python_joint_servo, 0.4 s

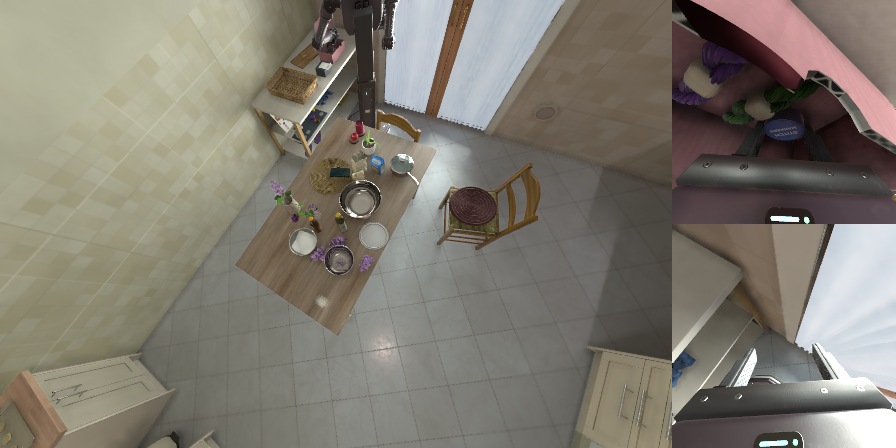R joints -32 -7 4 125 -6 -61 -7, 401 -214 147, 53 5 -85, 9 -100 0, 80. L joints 2 32 -28 86 -15 -84 -49, 411 347 24, 4 50 -87, -100 6 -1, 53. Torso joints 911. Base. Camera -2033 103 1544, 36 14 -92, -4 -99 -16
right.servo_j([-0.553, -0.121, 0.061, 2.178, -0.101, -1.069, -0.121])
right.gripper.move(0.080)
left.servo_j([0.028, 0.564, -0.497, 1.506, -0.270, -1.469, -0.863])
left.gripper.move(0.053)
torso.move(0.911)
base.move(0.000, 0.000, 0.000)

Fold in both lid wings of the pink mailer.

right.servo_j([-0.552, -0.121, 0.061, 2.178, -0.100, -1.070, -0.121])
left.servo_j([0.027, 0.563, -0.495, 1.508, -0.271, -1.469, -0.864])
left.gripper.move(0.067)
